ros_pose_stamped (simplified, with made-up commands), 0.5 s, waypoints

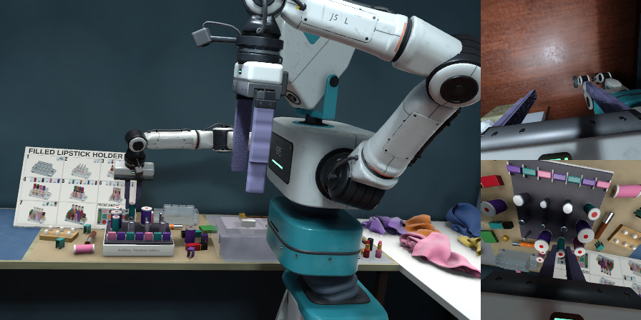R 509 -533 903, 2 -35 -94, 100 6 0, 21. L 305 398 1242, 0 0 -100, 0 -100 0, 128. Base. Camera 447 1082 1390, -18 -97 -18, -98 17 9
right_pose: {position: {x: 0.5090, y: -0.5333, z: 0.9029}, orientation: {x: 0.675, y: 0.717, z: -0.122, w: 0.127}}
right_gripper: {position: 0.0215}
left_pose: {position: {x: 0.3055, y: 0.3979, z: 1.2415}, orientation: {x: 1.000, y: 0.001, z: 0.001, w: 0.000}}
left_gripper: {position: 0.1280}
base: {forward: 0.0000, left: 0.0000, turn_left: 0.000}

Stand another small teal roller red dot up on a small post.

right_pose: {position: {x: 0.5091, y: -0.5335, z: 0.8829}, orientation: {x: 0.675, y: 0.717, z: -0.121, w: 0.127}}
right_gripper: {position: 0.0365}
